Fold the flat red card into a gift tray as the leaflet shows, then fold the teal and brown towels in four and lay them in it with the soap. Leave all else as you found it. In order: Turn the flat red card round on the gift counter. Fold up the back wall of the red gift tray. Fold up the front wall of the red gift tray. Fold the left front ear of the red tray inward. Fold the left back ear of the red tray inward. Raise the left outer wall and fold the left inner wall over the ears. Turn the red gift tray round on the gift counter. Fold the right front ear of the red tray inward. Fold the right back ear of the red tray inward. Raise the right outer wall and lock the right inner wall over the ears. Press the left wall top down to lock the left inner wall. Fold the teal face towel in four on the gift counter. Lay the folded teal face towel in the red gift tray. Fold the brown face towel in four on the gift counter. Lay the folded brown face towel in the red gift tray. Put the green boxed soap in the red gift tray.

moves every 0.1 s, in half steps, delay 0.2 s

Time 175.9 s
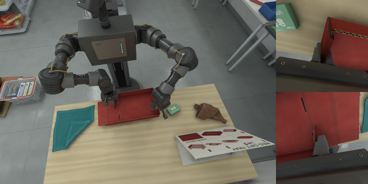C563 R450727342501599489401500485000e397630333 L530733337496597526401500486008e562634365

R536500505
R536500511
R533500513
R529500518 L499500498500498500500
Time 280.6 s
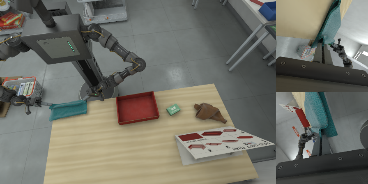C563 R322743348593536497465593512003e217674377 L386743358418544464464411472003e499696408

R500504500497500500500 L500504500
hold
hold
hold
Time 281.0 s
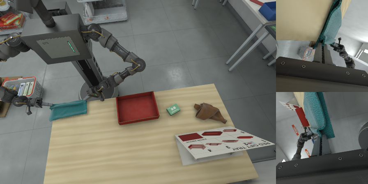C563 R322745349594535497466594508003e218675376 L386744358418544463463410476003e498698408

R500496497503500500500 L502496499502500499500
R502490496506500501500 L500492497506498501500
R501482492510504503500 L501484492510498503500
R502474489515506503500 L502476489515496503500
R502466483522508506500 L502466483521494504500
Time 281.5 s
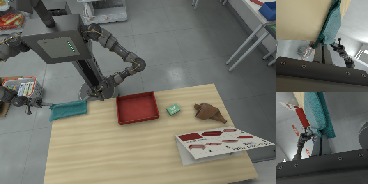C563 R322744348594535497465593510003e218675376 L386744358418544463464411474003e499697408

R504458479525510506500 L503460478525492506500
R505456474526510508500 L504458472526492508500
R504456469528512507500 L506458468526492508500
R505458466526512505500 L506460465525492506500e498462471
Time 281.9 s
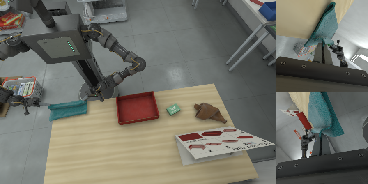C563 R323737345592539497463590525003e217670376 L386737354418546466468414460003e499692404

R506460465526510505500 L507460462523490507500e497462472
R508462461525510506500 L507462462522490506500
R508462458524510505500 L507464460522492506500
R507466457522510506500 L507468457521494504500
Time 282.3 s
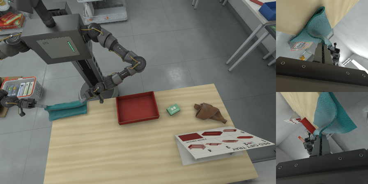C563 R324727337590543498463580547003e218664373 L387728346418548470477423441003e498682397

R508470454519508505500 L507472457518494504500
R506474452515508506500e521474471 L508476454516494501500
R509476453513506507500e524478469 L508478454514494502500
R508480454513506507500e524482472 L508482454513496500500
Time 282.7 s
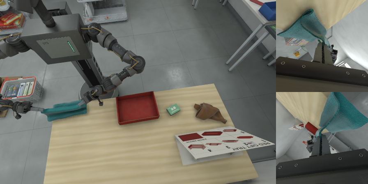C563 R326720327588547499464570562003e222660368 L389721337418550473482432429003e496677392

R508484454510504507500 L509486456510496500500
R507488460508504507500 L507490460509498498500
R506492468 L506492468
R503496480502502503500 L504494479
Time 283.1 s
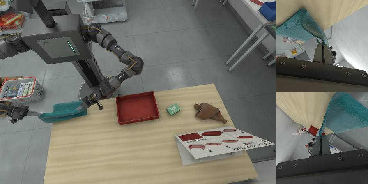C563 R327716317586551500462562569003e227656362 L390718327418552475484438423003e492674386

R500496487 L503496488502498499500
R501498494501500502500
hold
hold
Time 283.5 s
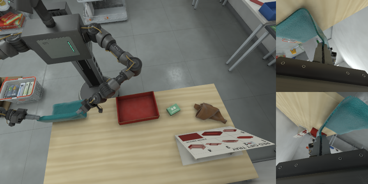C563 R328715313585553500462560570003e229656360 L391716323419553476484440422003e491673385

hold
hold
hold
hold
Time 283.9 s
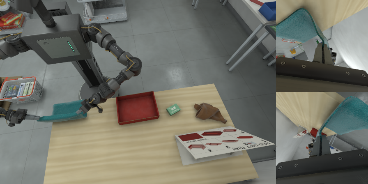C563 R328716313585553500462560570003e229656360 L391717323419553476484440422003e491673385

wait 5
R498498504 L500500503
R499498508 L499500508
R498500517499500498500 L498500517498502501500
R497500525498500497500 L497498525497502502500
R495500534495500496500 L496500531496500501500
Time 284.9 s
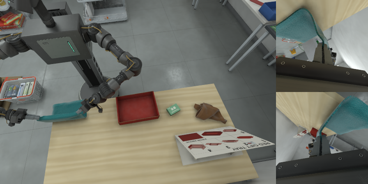C563 R328716314585553500462560570003e228656361 L391717323419553476484440422003e491673385

R495502539494498495500 L493502538493502500500
R493510540491496494500 L493508540492504499500
R492518539488496494500 L495516539489504498500
R493530538487494493500 L495528539488504497500e513512520
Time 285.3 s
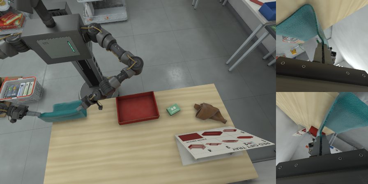C563 R327716320586551499463563568003e224657365 L390717330418552475483437424003e494675388

R495538536485494494500 L493538538486504498500
R494540535484492495500 L495538534485506497500
R494538535481490495500e493516510 L495538534482506496500
R494538535478490494500 L494538535479506496500
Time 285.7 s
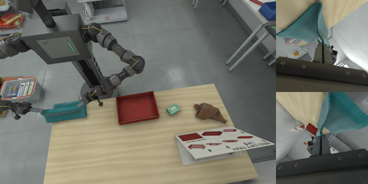C563 R326722328588547498464571560003e220662370 L389722338418551473480431431003e497678393

R493538533477490493500 L495538534479506496500
R493538533477488493500 L495536534478508494500
R494538532474488492500 L494536532475508494500
R494538532474490492500 L494536532475508494500
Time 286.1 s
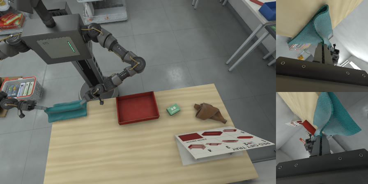C563 R324730336590543497463581545003e219666373 L388730345418549469475422442003e498685398

R495538534475490494500 L495536534475508494500
R495534534476490495500 L494532532476508495500
R495530529476490495500 L495528529479508496500
R495524524482492496500 L495524524482508496500
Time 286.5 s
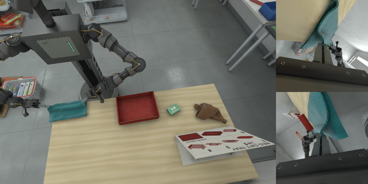C563 R323739344593537497464590524003e218672376 L386739353418546465468414461003e499693405

R496520518486494498500 L497520520485506497500
R498514514489496498500 L498514514490504497500
R499508508 L499506508493502498500
R500504503497500500500
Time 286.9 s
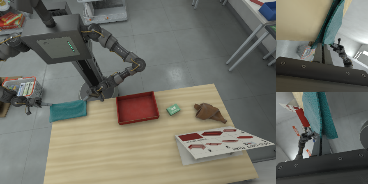C563 R322744348594535498465593511003e218675376 L386744357418544464464411473003e499697408

L498502501
hold
L500500500
R501498502
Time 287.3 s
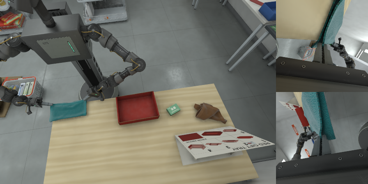C563 R322745349594535497466594508003e217676377 L385745359418544463463410476003e499698409

hold
hold
R500500500500500500513 L500500500500500500513
hold
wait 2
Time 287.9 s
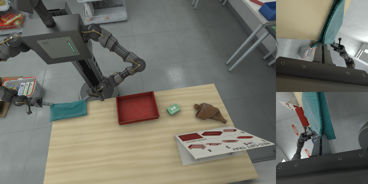C563 R322745349594535497466594508003e217676377 L385745359418544463463410476003e499698409

hold
L500498500
R497500500 L503496500
R487500500 L511496504
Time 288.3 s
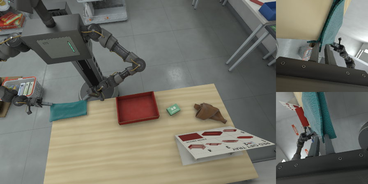C563 R322745349594535497466594508016e217676377 L385745359418544463463410476016e499698409

R476500501 L520496510
R466498501 L531494514
R460500500 L536492518
R458500502e486486518 L540488520
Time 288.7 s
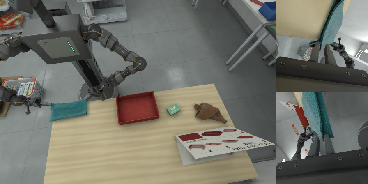C563 R318745349594535497466594508016e215674380 L389743360418544463463410476016e501696412

R458500502500498500540 L539484518500500500524
R472500493499498498540 L532480509502502496500
R490502487499496498540 L520478500503506490500e512462493
R501504479499494498540 L518474494503508488500e508456481
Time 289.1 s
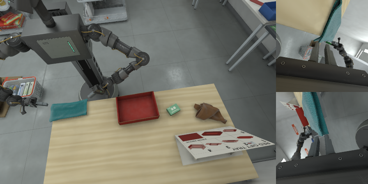C563 R310745349594535497466594507016e213672383 L397741363418544463463411476016e506692418

R503504475499492498527 L520472490503508485500
R502504473497492500500 L523466490504510482500
R502504473497492500500 L526460491504510482500
R503504470496490498500 L527458489505512481500
